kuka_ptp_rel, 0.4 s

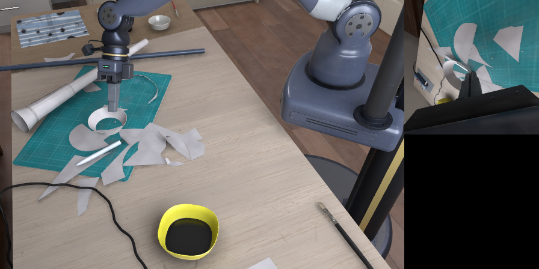R joints -26 61 60 35 57 -9, 549 363 823, -13 47 -87, 25 -83 -49, 2. Torso joints 463. Camera 22 963 1452, 30 -66 -69, -91 -42 1

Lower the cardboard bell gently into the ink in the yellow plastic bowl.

PTP_REL {A1 -8.95, A2 -4.52, A3 4.00, A4 -4.72, A5 0.07, A6 -0.20}
GRIP(3.7)
